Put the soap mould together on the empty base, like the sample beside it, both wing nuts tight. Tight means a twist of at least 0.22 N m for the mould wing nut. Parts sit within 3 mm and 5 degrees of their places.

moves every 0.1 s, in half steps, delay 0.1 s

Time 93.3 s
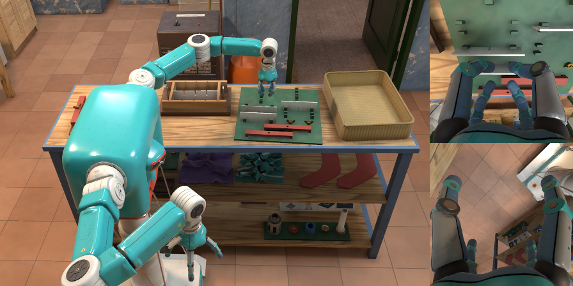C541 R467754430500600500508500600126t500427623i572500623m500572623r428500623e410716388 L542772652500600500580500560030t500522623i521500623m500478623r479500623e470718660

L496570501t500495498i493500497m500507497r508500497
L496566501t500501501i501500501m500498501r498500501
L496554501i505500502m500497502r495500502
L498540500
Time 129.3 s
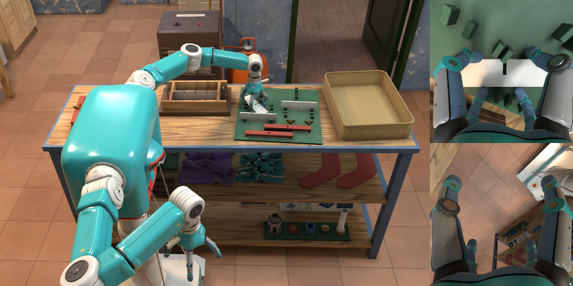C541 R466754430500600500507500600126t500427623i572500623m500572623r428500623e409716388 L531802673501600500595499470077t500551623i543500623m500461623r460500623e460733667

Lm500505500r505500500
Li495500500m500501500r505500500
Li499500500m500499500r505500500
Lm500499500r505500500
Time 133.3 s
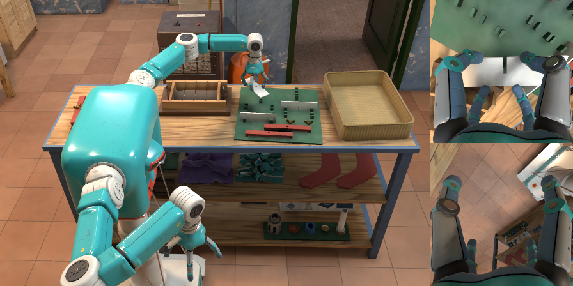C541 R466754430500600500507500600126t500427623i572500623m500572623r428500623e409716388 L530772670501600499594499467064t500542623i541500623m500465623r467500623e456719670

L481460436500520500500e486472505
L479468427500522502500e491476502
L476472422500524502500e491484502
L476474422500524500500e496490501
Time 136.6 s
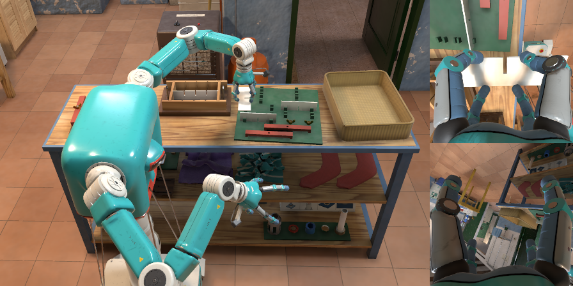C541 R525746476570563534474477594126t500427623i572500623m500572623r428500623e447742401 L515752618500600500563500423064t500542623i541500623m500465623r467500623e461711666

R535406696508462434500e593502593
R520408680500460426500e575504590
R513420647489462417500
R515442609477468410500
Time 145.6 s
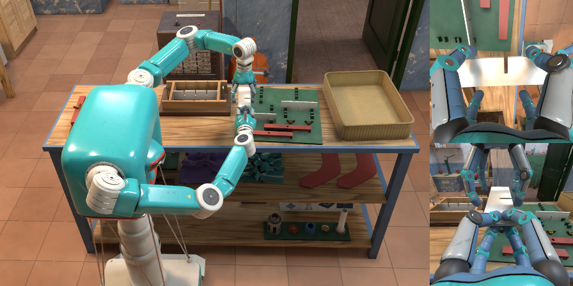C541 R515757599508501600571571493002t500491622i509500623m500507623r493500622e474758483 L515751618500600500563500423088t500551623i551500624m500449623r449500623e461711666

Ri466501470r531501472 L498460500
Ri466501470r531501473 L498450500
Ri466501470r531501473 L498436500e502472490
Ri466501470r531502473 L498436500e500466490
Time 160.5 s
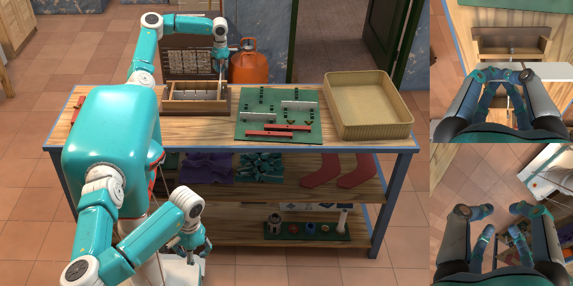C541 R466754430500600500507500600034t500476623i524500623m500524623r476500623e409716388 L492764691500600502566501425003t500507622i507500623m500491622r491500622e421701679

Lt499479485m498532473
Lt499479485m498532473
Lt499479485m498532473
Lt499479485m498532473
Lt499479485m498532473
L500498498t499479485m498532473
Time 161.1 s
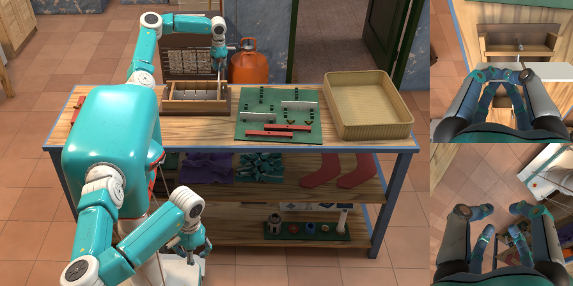C541 R466754430500600500507500600034t500476623i524500623m500524623r476500623e409716388 L492764692500600502566501425003t500507622i507500623m500491622r491500622e420701679

Lt499479485m498532473
Lt499479485m498532473
Lt499479485m498532473
Lt499479485m498532473
Lt499479485m498532473
Lt499479485m498532473 B496500500
Lt499479485m498532473 B484500500
R496496501500500500500 Lt499479485m498532473 B470500499
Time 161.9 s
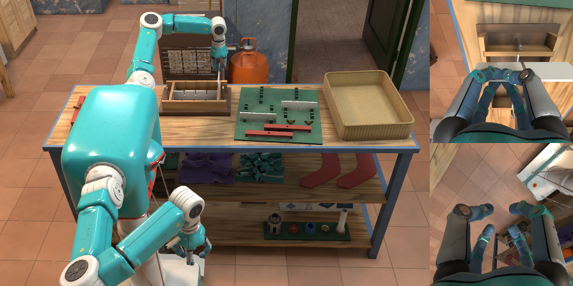C541 R466754430500600500507500600034t500476623i524500623m500524623r476500623e409716388 L491764692500600502566502425003t500507622i507500623m500491622r491500622e420701679

Lt499479485m498532473 B458500499
Lt499479485i466500466m498532473 B449500498
Lt499479485m498532473 B443500498
R498498500 Lt499479485m498532473 B443500497
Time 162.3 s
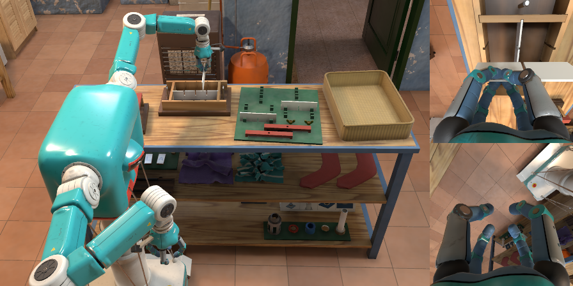C541 R442754432499600500507500600034t500476623i524500623m500524623r476500623e385716389 L468764694500600502566501425003t500507622i507500623m500491622r491500622e396701680

Lt499479485m498532473 B448500497
Lt499479485m498532473 B457500497
L504500499t499479485m498532473 B470500497
Lt499479485m498532473 B485500498
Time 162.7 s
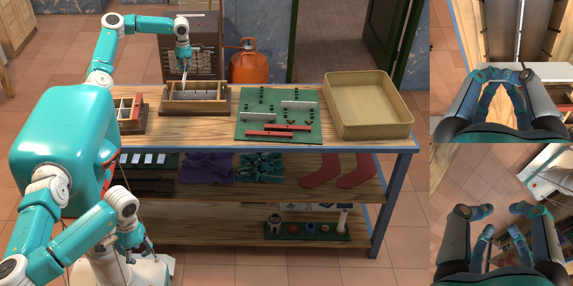C541 R422753432500600500508500600034t500476623i524500623m500524623r476500623e366716390 L449764694500600502565501424003t500507622i507500623m500491622r491500622e379701681

L506500499500500502500t499479485m498532473
L506500499t499479485m498532473
Lt499479485m498532473
Lt499479485m498532473
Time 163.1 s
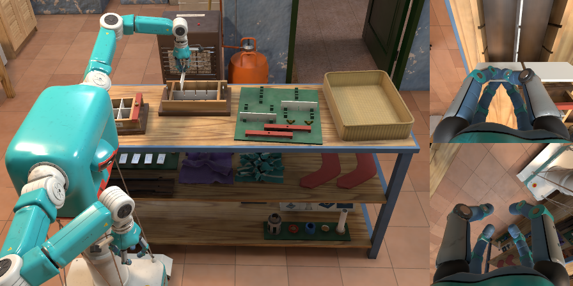C541 R422754432500600500508500600034t500476623i524500623m500524623r476500623e365716390 L449764694499600501565502424003t500507622i507500623m500491622r491500622e378701681

Lt499479485m498532473
Lt499479485m498532473
Lt499479485m498532473
Lt499479485m498532473
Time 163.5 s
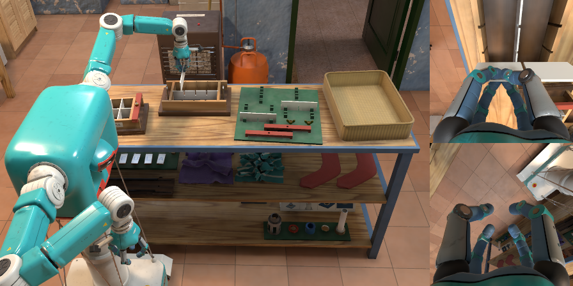C541 R422754432500600500508500600034t500476623i524500623m500524623r476500623e365716390 L449764694500600502565501424003t500507622i507500623m500491622r491500622e378701681

Lt499479485m498532473
L500500500t499479485m498532473
L500516502500500502500t499479485m498532473
L501538504t499479485m498532473
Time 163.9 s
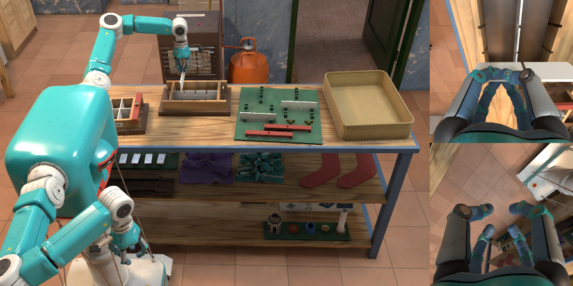C541 R422754432500600500508500600034t500476623i524500623m500524623r476500623e365716390 L449766694499600501565502424003t500507622i507500623m500491622r491500622e379702681

L501548504500500502500t499480485m498532473
L501546502t499480485m498532473
L500530500t499480485m498532473
L498510500t499480485m497532473
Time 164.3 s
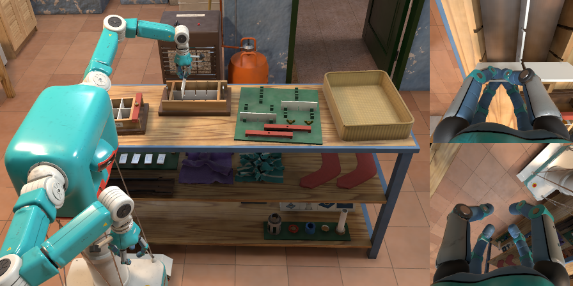C541 R422754432500600500508500600034t500476623i524500623m500524623r476500623e365716390 L450775695498600501565502424003t500507622i507500623m500491622r491500622e381704682

Lt499480485m497532473
Lt499480486m497532473
Lt499480486m497532473
Lt499480486m497532473
L498498500t499480486m497532473
L498502500t499480486i466500465m497532473
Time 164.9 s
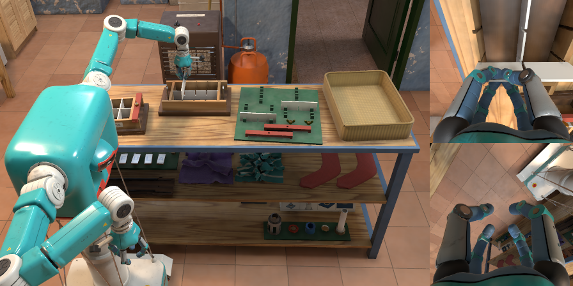C541 R422754432500600500508500600034t500476623i524500623m500524623r476500623e365716390 L450775695498600501565502424003t500507622i507500623m500491622r491500622e381704682

L498506501t499480486m497532473
L498506501t499480486m497532473
L498506500t499480486m497532474
L500508498t499480486m497532474
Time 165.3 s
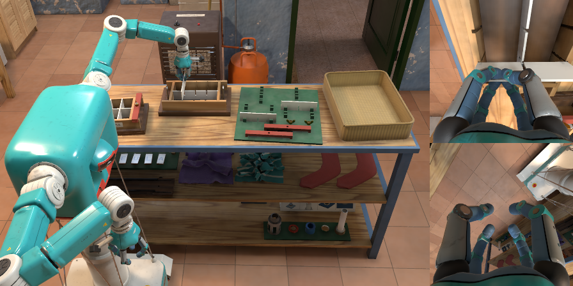C541 R422754432500600500508500600034t500476623i524500623m500524623r476500623e365716390 L449777695498600501565502424003t500507622i507500623m500491622r491500622e381704682

L500508500t499480486m497532473
Lt499480486m497532473
Lt499480486m497532473
Lt499480486m497532473
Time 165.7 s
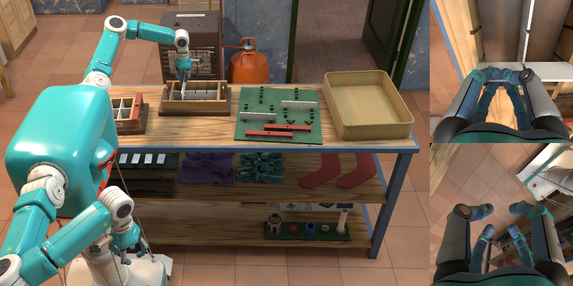C541 R422754432500600500508500600034t500476623i524500623m500524623r476500623e365716390 L449779695498600501565502424003t500507622i507500623m500491622r491500622e381705682

Lt499480486m497532473
L500502500t499480486m497532473
L500514500t499480486m497532473
L498526500t499480486m497532473
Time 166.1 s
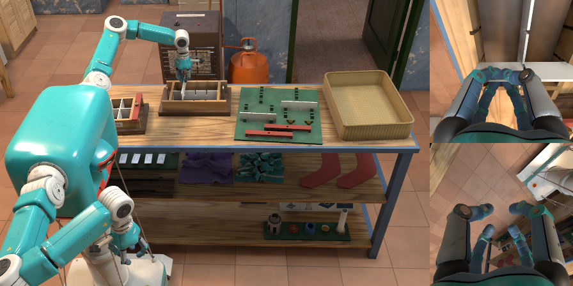C541 R422754432500600500508500600034t500476623i524500623m500524623r476500623e365716390 L449779695498600501565502424003t500507622i507500623m500491622r491500622e381705682

L498536500t499480486m497532473
L498538500t499480486m497532473
L500532500t499480486m497532473r533500471
L500522500t499480486m497532473
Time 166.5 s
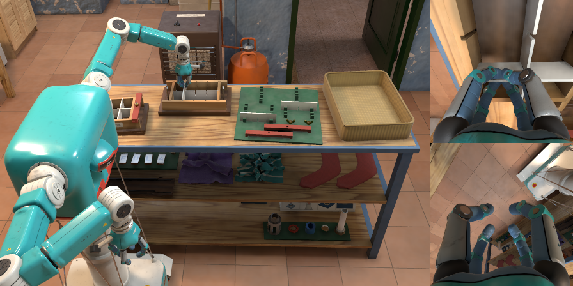C541 R422754432500600500508500600034t500476623i524500623m500524623r476500623e365716390 L449788694498600501565502424003t500507622i507500623m500491622r491500622e384708682

Lt499480486m497532473
L500500502t499480486m497532473
Lt499480486m497532473
Lt499480486m497532473
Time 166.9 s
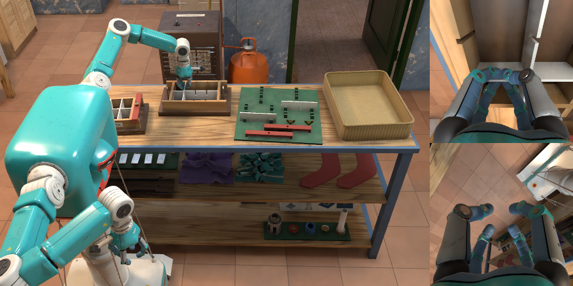C541 R422754432500600500508500600034t500476623i524500623m500524623r476500623e365716390 L449789695498600501565502424003t500507622i507500623m500491622r491500622e384708682

Lt499487493i476500482m498521486r522500485
Lt500498499i495500498m500504498r504500498
Lt500501500i501500500m500499500r499500500
Lt500502499i503500500m500498500r498500500
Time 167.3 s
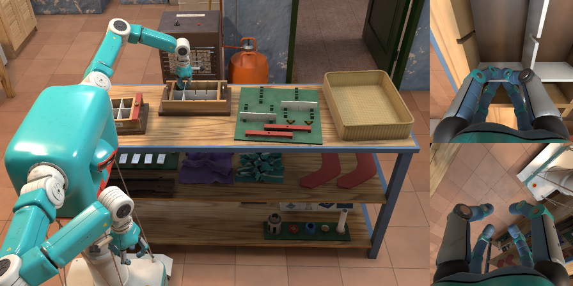C541 R422754432500600500508500600034t500476623i524500623m500524623r476500623e365716390 L449789695498600501565502424005t500508623i508500623m500490623r490500623e384708682

Lt500503499i503500499m500497499r497500499
Lt500507500i508500500m500494500r494500500
Lt500512500i513500500m500488500r489500500
Lt500511501m500489501
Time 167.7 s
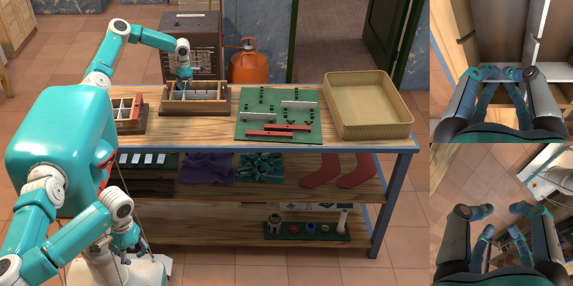C541 R422754432500600500508500600034t500476623i524500623m500524623r476500623e365716390 L449790695498600501565502424018t500515622i515500623m500484622r484500623e384708682

Lt500506501i506500501m500495501r495500501
Lt500501501
L498490500m500501500
L498472500t500499500
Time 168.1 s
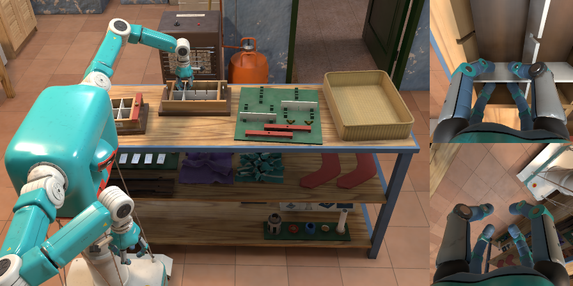C541 R422754432500600500508500600034t500476623i524500623m500524623r476500623e365716390 L449790695498600501565502424030t500521623i521500623m500478623r479500623e384708682

L500450498m500501500
L505426495500496500500
L514422483500486500500
L536438463500468498500
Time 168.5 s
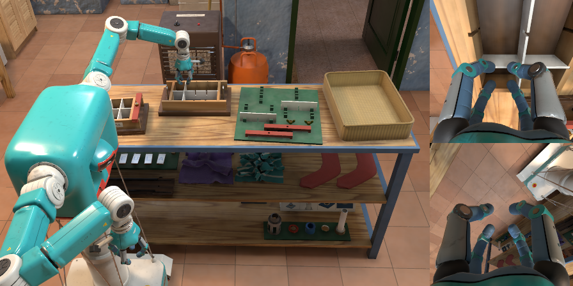C541 R422754432500600500508500600034t500476623i524500623m500524623r476500623e365716390 L451776693498600501569502427028t500521623i521500624m500479623r479500623e382705682

L557462444500454498500
L570484433500444500500
L575496428498438500500
L576498424499436498500e574528483
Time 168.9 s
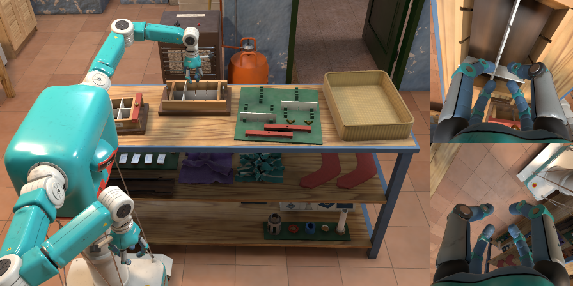C541 R422754432500600500508500600034t500476623i524500623m500524623r476500623e365716390 L465771679499600500591501460028t500521623i521500624m500479623r479500623e393710681

L577498422500436498500e576522475
L577498422500436498500
L578498424500434500500
L578498424500434498500
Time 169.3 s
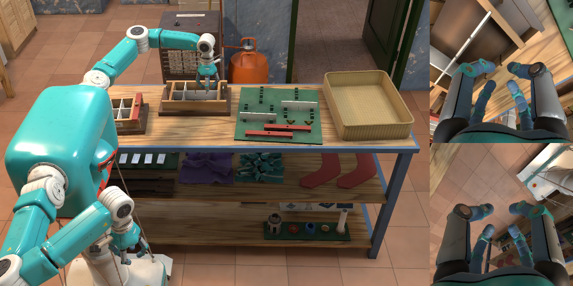C541 R422754432500600500508500600034t500476623i524500623m500524623r476500623e365716390 L482771662499600499600501507028t500521623i521500624m500479623r479500623e410715674

L576498424500436498500
L573498427500438498500
L565498436502444500500
L547498450500458500500
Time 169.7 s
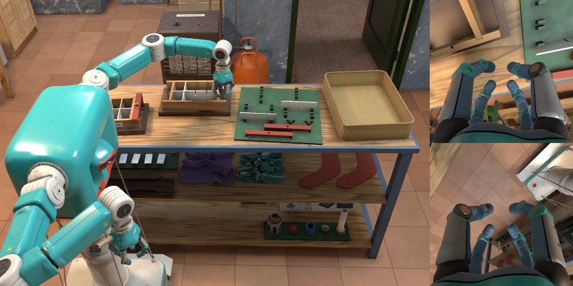C541 R422754432500600500508500600034t500476623i524500623m500524623r476500623e365716390 L496771648500600500589500546028t500521623i521500624m500479623r479500623e423718665

L528498468500474498500
L512498486
hold
R498498500 L500498502500500500500
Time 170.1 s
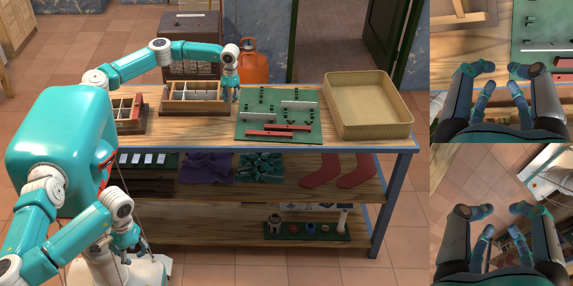C541 R422754432500600500508500600034t500476623i524500623m500524623r476500623e365716390 L502771642500600500580500560028t500521623i521500624m500479623r479500623e430719657

hold
L498496500
hold
hold
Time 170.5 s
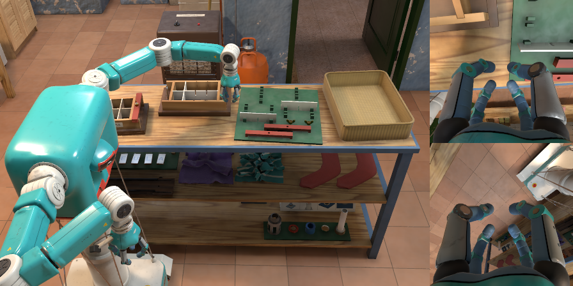C541 R422754432500600500508500600034t500476623i524500623m500524623r476500623e365716390 L502771642500600500580500560028t500521623i521500624m500479623r479500623e431719657

L498496501
hold
hold
L498498501
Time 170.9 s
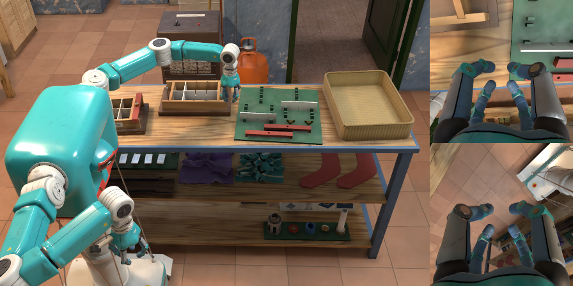C541 R422754432500600500508500600034t500476623i524500623m500524623r476500623e365716390 L502771642500600500580500560028t500521623i521500624m500479623r479500623e430719657

B506500499
B519500500
B533500500
B544500499
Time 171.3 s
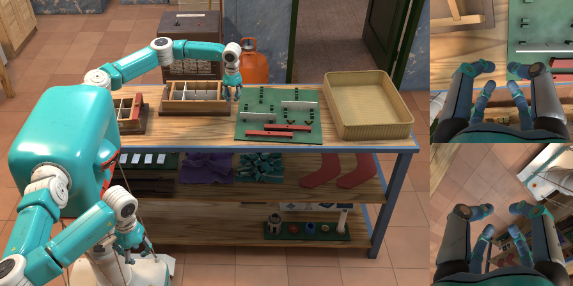C541 R430754432500600500507500600034t500476623i524500623m500524623r476500623e373716390 L509770642501600500580500560028t500521623i521500624m500479623r479500623e438719657

B552500499
L498496500 B555500499
B553500499
B547500499
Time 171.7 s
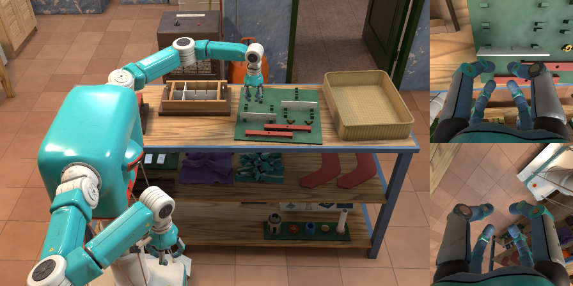C541 R451754431500600500507500600034t500476623i524500623m500524623r476500623e391716389 L529771641500600500580500560028t500521623i521500624m500479623r479500623e455719656

B536500500
B522499500
hold
hold
